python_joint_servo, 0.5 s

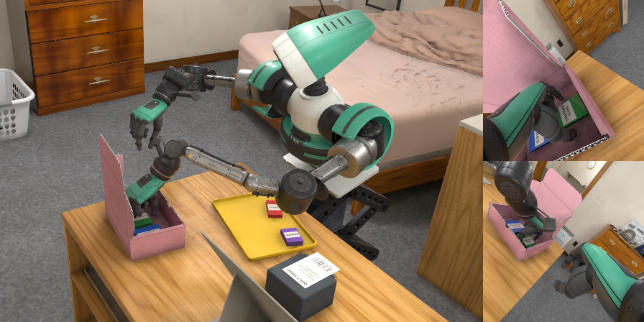R joints 90 62 -57 118 63 -67 37, 588 -173 954, 22 10 -97, 93 29 24, 17, tips 15 24 125, 15 69 125, 6 43 74, -10 41 66, -21 39 60. L joints 91 12 -65 70 43 -78 46, 691 -9 840, -1 -1 -100, -99 11 1, 45, tips 15 -6 124, 15 -87 125, 6 -43 74, -10 -40 66, -22 -40 59. Torso joints 131. Base. Camera 1216 1119 1717, -53 -69 -49, -82 57 7
right.servo_j([1.567, 1.082, -0.988, 2.054, 1.101, -1.177, 0.649])
right.gripper.move(0.017)
right.move_thumb(0.015, 0.024, 0.125)
right.move_index(0.015, 0.069, 0.125)
right.move_middle(0.006, 0.043, 0.074)
right.move_ring(-0.010, 0.041, 0.066)
right.move_little(-0.021, 0.039, 0.060)
left.servo_j([1.585, 0.213, -1.143, 1.230, 0.746, -1.359, 0.801])
left.gripper.move(0.045)
left.move_thumb(0.015, -0.006, 0.124)
left.move_index(0.015, -0.087, 0.125)
left.move_middle(0.006, -0.043, 0.074)
left.move_ring(-0.010, -0.040, 0.066)
left.move_little(-0.022, -0.040, 0.059)
torso.move(0.131)
base.move(0.000, 0.000, 0.000)

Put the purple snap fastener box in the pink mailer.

right.servo_j([1.566, 1.078, -0.991, 2.052, 1.097, -1.178, 0.650])
right.move_thumb(0.015, 0.024, 0.124)
right.move_middle(0.006, 0.043, 0.075)
right.move_ring(-0.010, 0.040, 0.066)
left.servo_j([1.683, 0.296, -1.066, 1.336, 0.887, -1.459, 0.674])
left.gripper.move(0.049)
left.move_thumb(0.015, -0.003, 0.124)
left.move_index(0.015, -0.090, 0.125)
left.move_little(-0.021, -0.039, 0.060)
torso.move(0.132)
